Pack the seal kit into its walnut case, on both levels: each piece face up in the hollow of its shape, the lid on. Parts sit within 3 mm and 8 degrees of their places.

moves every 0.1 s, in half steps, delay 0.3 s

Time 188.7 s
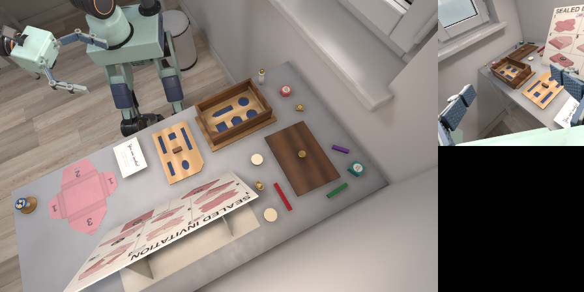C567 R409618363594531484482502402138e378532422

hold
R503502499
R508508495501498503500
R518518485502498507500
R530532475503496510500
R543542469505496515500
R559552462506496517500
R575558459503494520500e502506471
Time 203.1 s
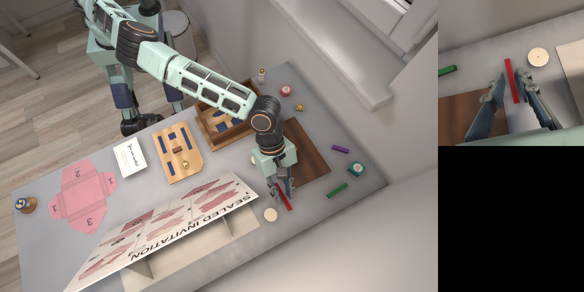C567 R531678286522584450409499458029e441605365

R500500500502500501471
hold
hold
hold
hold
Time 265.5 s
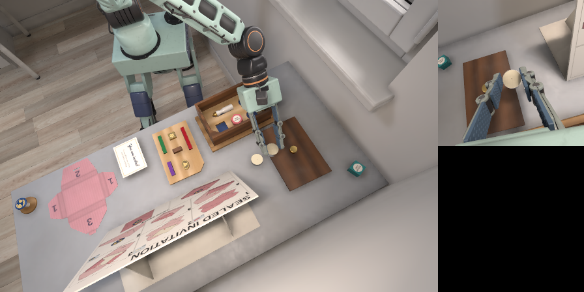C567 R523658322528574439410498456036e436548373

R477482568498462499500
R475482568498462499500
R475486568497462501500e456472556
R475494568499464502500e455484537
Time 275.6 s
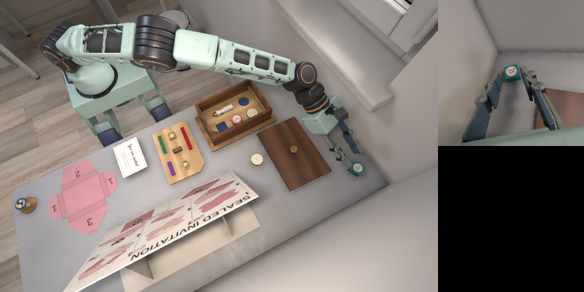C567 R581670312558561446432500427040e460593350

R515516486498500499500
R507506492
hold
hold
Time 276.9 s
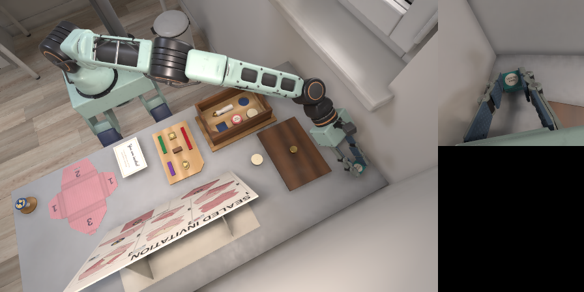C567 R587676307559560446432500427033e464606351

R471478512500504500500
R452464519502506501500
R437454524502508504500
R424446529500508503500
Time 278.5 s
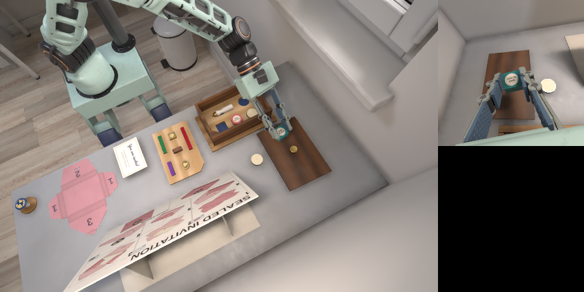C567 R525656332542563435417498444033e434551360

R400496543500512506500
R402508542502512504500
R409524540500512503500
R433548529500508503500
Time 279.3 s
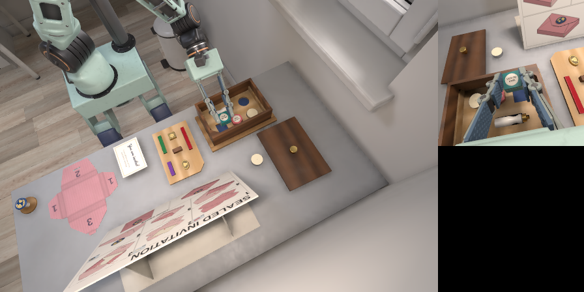C567 R489662347531565431411496455033e424542370

hold
hold
R500500500
R500502500
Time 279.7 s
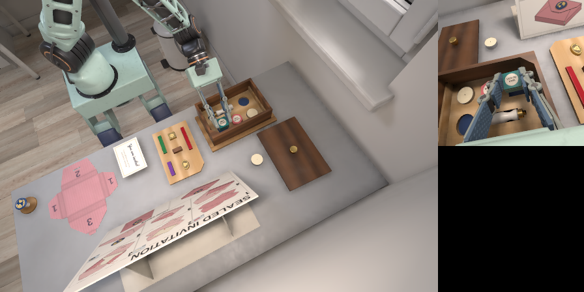C567 R487670347530565431410495456033e433548368

R496506502
R495512503
R496514502
R499512502
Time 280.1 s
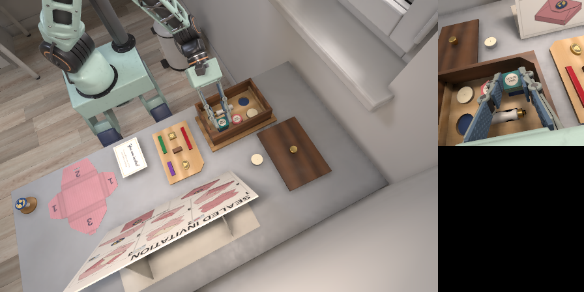C567 R487670348530565431410495456033e433548368

R500510500
R500508500
R503506500
R504502498
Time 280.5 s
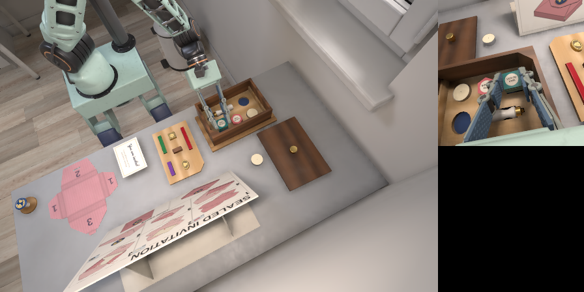C567 R486673348531565431410495456033e435550368

R504502498
R500504500
R497510500497500492500
R494512500495500485500
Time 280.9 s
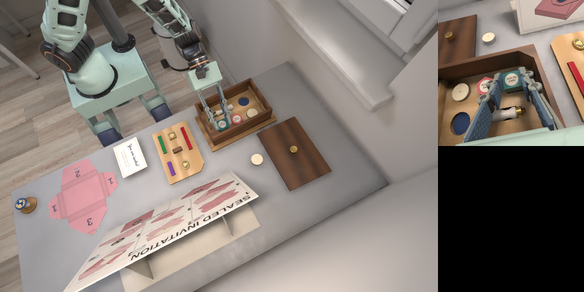C567 R487674348530565431410495456033e436551368

R496508502496500489500
hold
hold
hold
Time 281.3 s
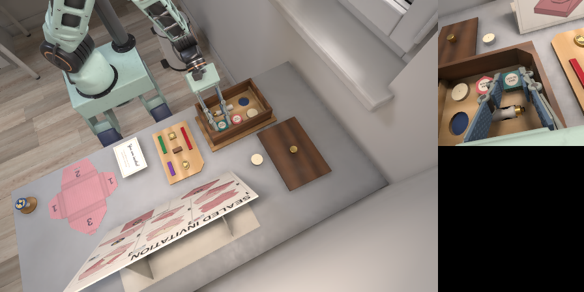C567 R486676348535562429410500456033e439553368

R500500500500500500510
R500500500500500500503
R500488500
R500466500
R500444497
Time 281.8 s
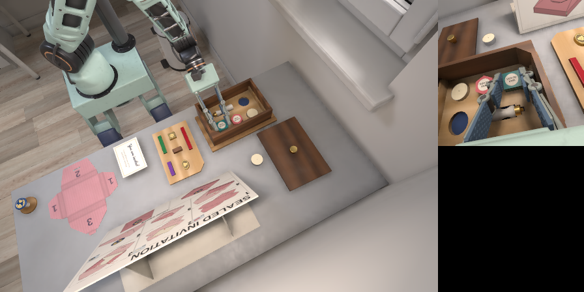C567 R486676348535561429410500456034e439553368

R505424491502496501500
R516432482503486503500
R526456464506476505500
R536478452509468508510
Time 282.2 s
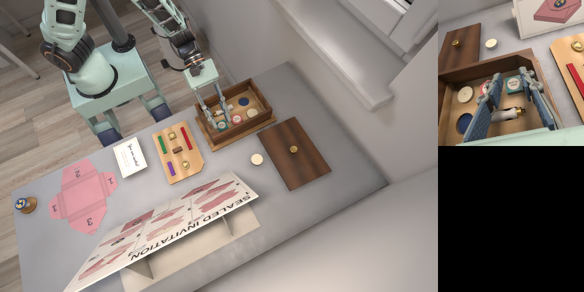C567 R486669348535561429410500456036e433548369

R538488451508466509500
R536490449508466509500
R538490451509466508500
R536496449509466508500
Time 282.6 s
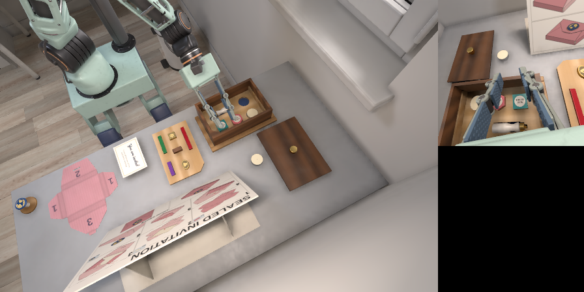C567 R493658339545567440421499439042e414538368

R536510452509466508500
R534532455508468507500
R527552460508472507500
R522558469506478505500
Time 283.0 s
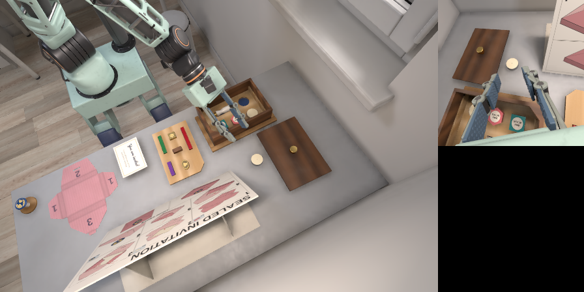C567 R499656330552573455436498423046e409537365

R518548476503484503500
R512530486502490501500
hold
hold
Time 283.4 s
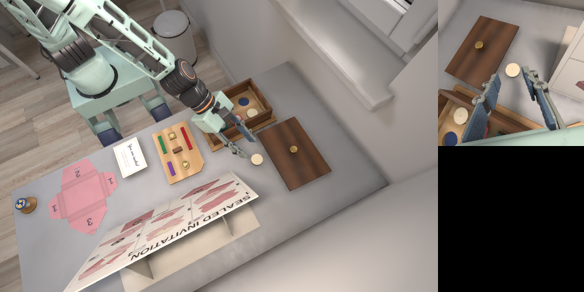C567 R505666321555578471454499411046e413543351

R502500501
hold
R507510498
R518526492
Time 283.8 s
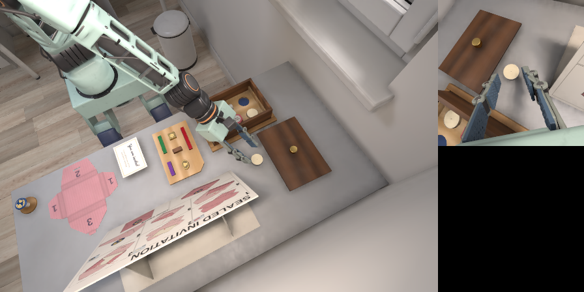C567 R507670319556579474458499409046e415546346

R526534488
R525532490
R515522495
R505510497
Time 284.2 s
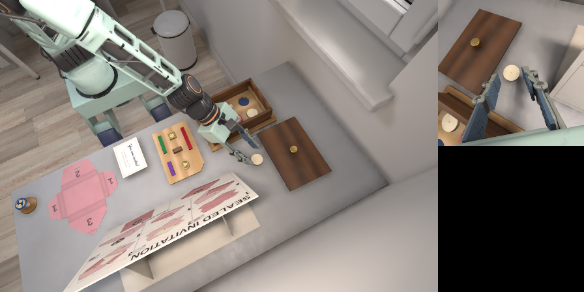C567 R509673318556579474458499409046e417548343

hold
hold
hold
R500500500502500501486
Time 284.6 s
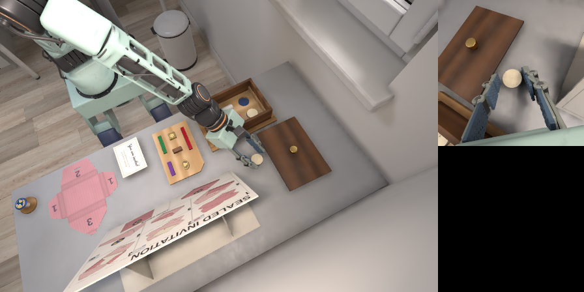C567 R512678317556579474458499409046e421553340

hold
hold
hold
hold
hold
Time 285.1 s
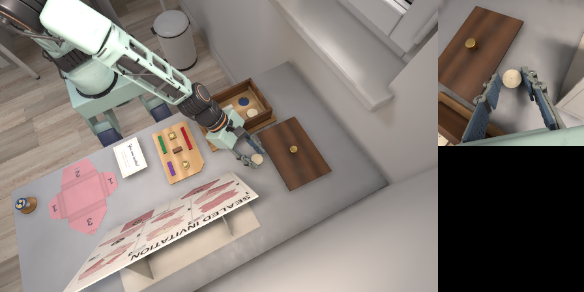C567 R512678316556579474458500409038e421552340

R499490504500496500500
R499474510501490498500
R498456517500482497500
R497438524500474497500
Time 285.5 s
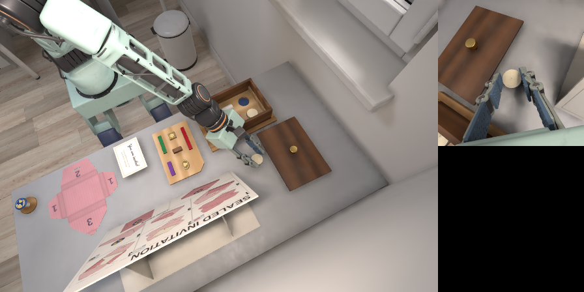C567 R512677317556579474459500409036e421552340

R498420533501468498500
R497410537501464498500
R497414537501462498500
R497426537503462497500
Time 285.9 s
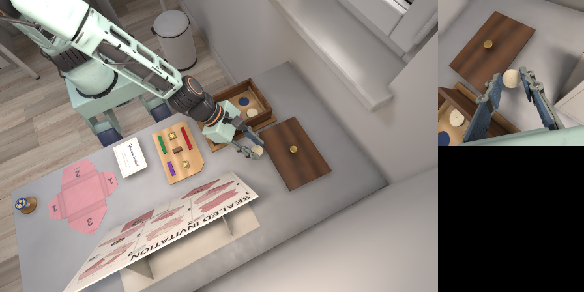C567 R512666321560578483473500404036e414547343

R498450538503462497500
R497478537503462497500
R497496537503460497500
R496506539503460497500
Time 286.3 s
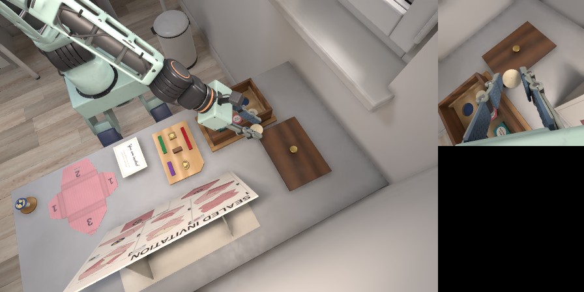C567 R511649329563578501501501400036e404540351

R496510539501462498500
R496512539500464497500
R496512539501462498500
R494512537501462498500
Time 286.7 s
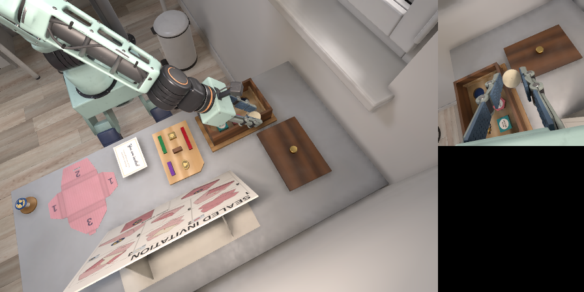C567 R510649338561577521530502405036e401541345

R496512539503462497500
R496512539503462497500
R494510537501462498500
R493510539501462498500
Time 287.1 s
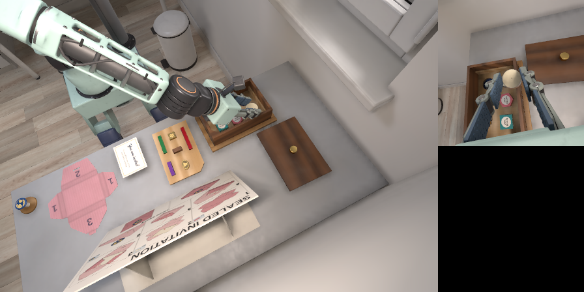C567 R509651346553576538556502417036e402546338

R494512537500464497500
R496514539500462497500
R494518540501462498500
R494526537501464498500
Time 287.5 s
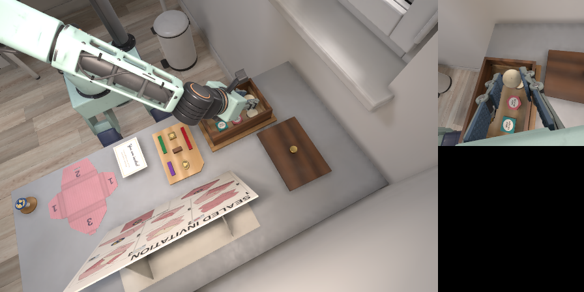C567 R507654355541575552578502437036e407551332

R494544534501466498500
R495564527501472498500
R497568521501480498500
R498552514501488498500e524538481
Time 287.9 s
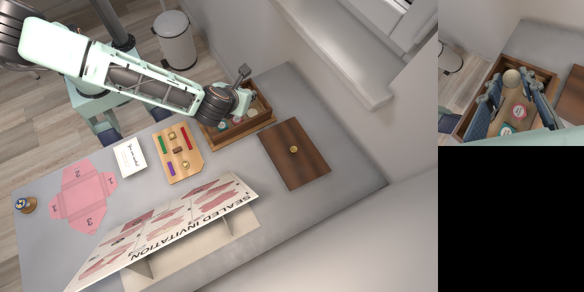C567 R506660364524574563593501464036e417560327

R498530509498492499500e513524488
R500512503
hold
hold
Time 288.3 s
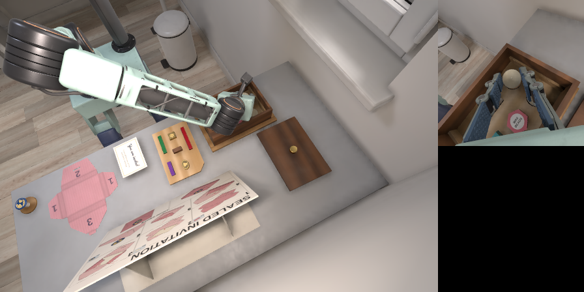C567 R505672367517573566597501475036e422568323

R499506502
R498512506
R499512504
R499510502
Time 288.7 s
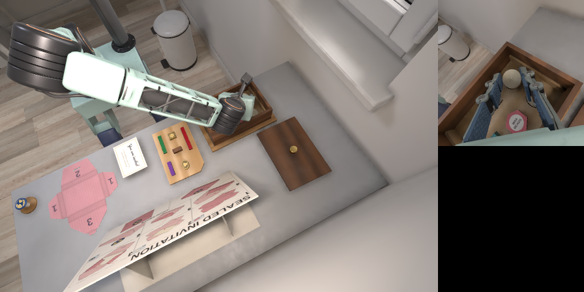C567 R505673367517573566597500476036e423569323

R500506497
R500502494
R500502497
R500504500497500500500
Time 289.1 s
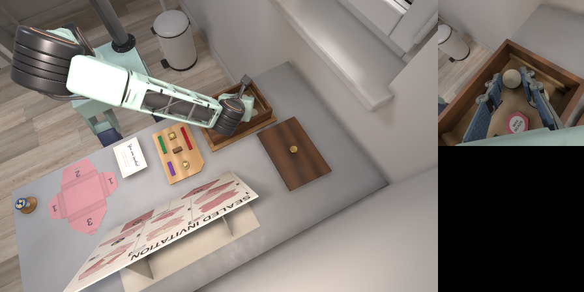C567 R505675368516573566597500476036e424570322

R500508503489500504500
R502508507483500504500
R502506504487500502500
hold
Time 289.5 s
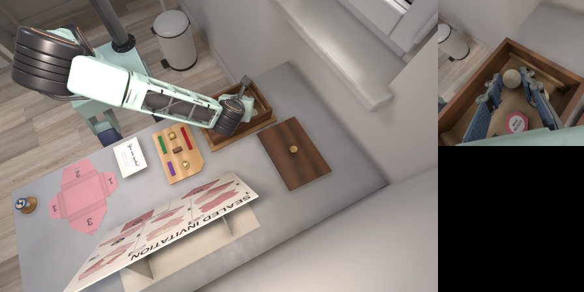C567 R505676368516574565597500476036e424571322

R500500500
hold
R500500500500498500510
R500500500500498500504
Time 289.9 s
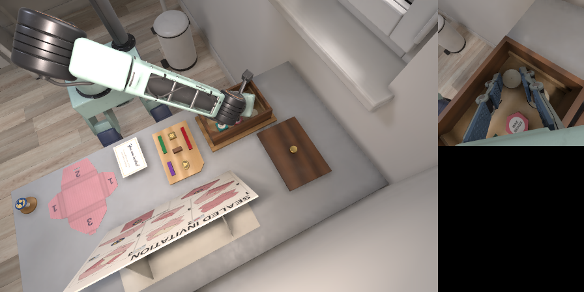C567 R505677368515579559597500476036e426567327

R500498500
R499480502
R496458499500502500500
R485438490500506500500
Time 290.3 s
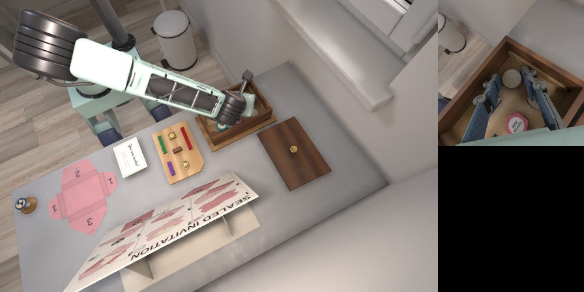C567 R505677368515579559597500476040e426567327

R472428481503512500500
R449442464503520500500
R431462451504528498489
R424478444505530497500
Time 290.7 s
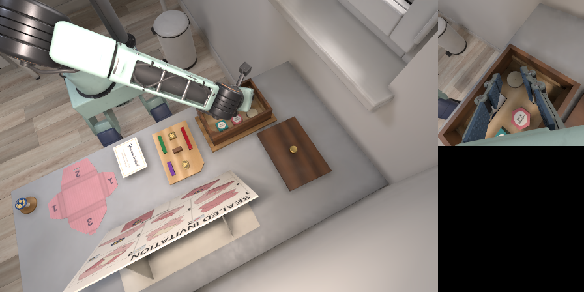C567 R503666367517579559596500473040e422561329

R419488441504532498500e406466508
R418492442504532498500
R418492442504532498500
R418492442504534498500
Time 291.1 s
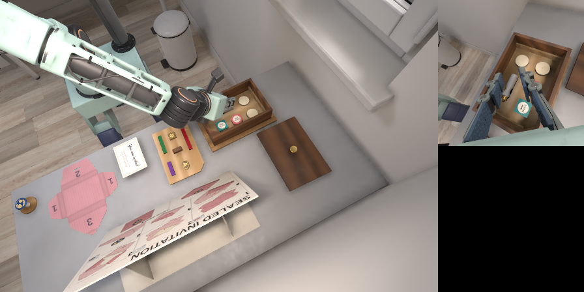C567 R486658355533577555587499450029e398548333

R418496439504534498500
R416502441504532498500
R419510441504532498500
R424526444503530497500
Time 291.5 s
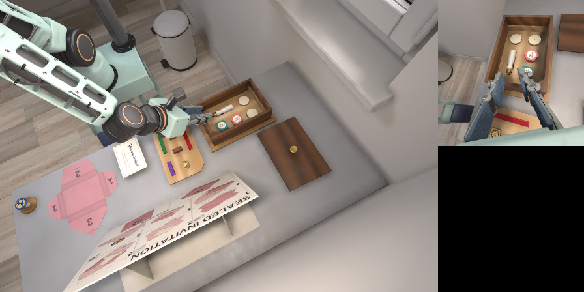C567 R467657342548575546571498430029e381542340

R425538446504530498500e447514485
R434544454503526500500e447522475
R446544461502520501500e456524475
R458538472502516501500e467520480
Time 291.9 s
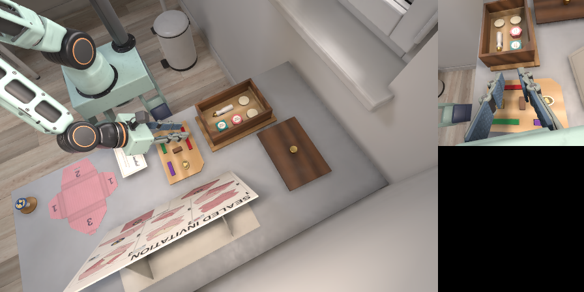C567 R452661331558572537554499416029e372541342

R470528479500512500500e478514486
R485514490500506500500
hold
hold
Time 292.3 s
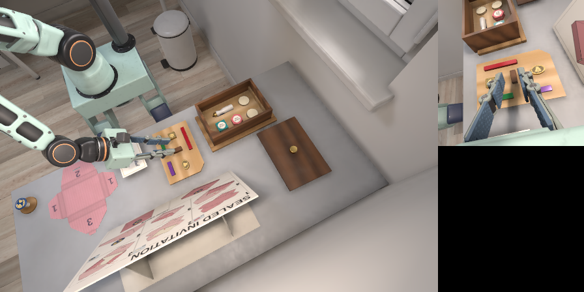C567 R441670323564571529540500409029e360547336

hold
hold
R510510504
R519520509
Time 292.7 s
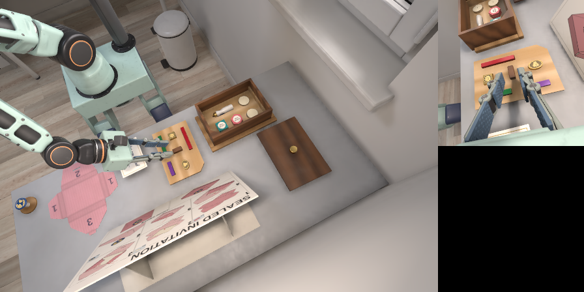C567 R440670323565571528540501408029e360547336

R525526511
R525526511
R521522510
R515516507
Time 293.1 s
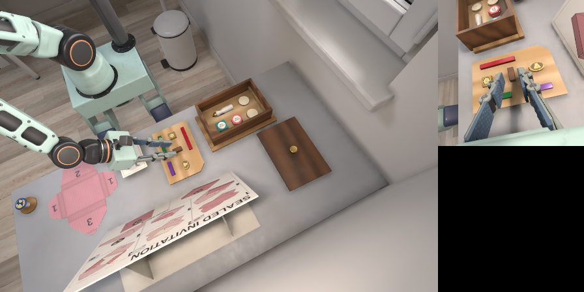C567 R443673324564571528540501408029e360549333

hold
R502502501
hold
hold
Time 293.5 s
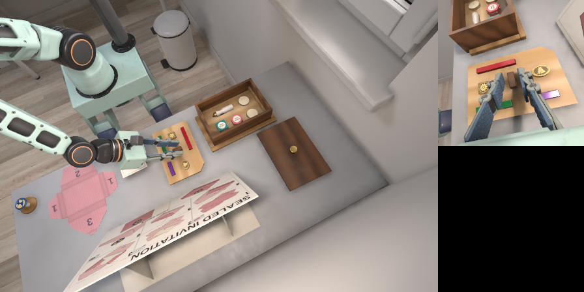C567 R447678326564571528540501408029e361553327

R500500500500500500478
hold
hold
hold
hold
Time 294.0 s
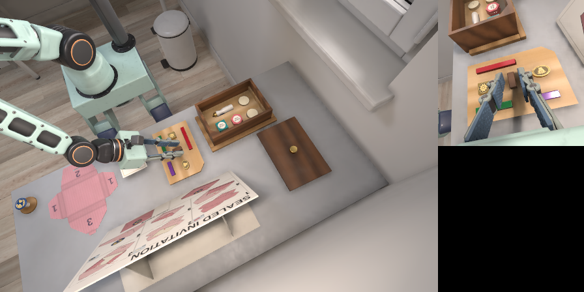C567 R447678326564571528540500408027e360554327

hold
hold
Re481508497
Re466516494
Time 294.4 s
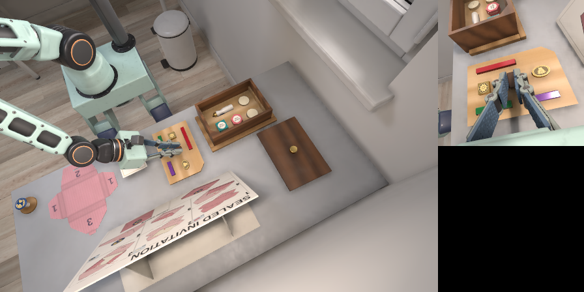C567 R447678326564571528540500408013e360554327

Re463520494
R500498500e464518495
R502486501498502499500e475502507
R504470501498506499500
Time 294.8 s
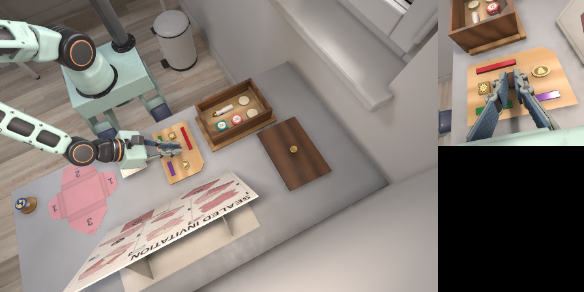C567 R447678326564571528540500408013e357555326

R506454505500506500500
R509440505501508498500
R518428507501512498500
R526420509500516497500
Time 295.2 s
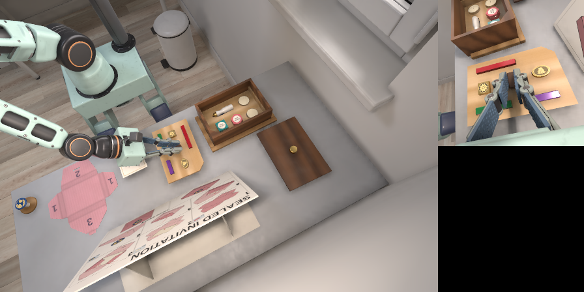C567 R448674326565572526537500407013e352555328

R546426511500524497500
R566432512500532497500e519464570
R580446511500536497500e516478543
R582462510500536497500e509496505
